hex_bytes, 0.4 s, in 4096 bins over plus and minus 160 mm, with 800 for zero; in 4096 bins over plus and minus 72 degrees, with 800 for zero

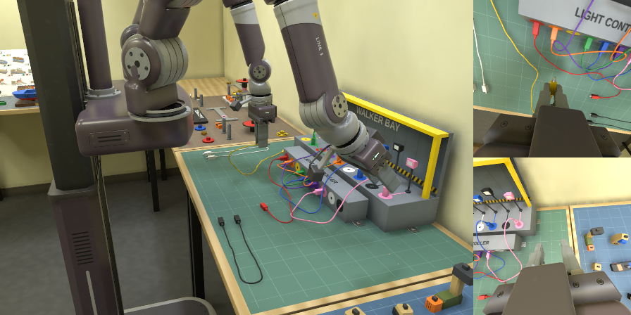R 290 328 676, 65 72 24, 39 -4 -92, 36. L 75 404 1105, 3 100 0, 34 -1 -94, 12. Base. Camera 531, 0 38 92, 100 1 0

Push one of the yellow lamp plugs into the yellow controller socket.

8008008008008008009EEB0B9DB9B4813854844FFF800800800
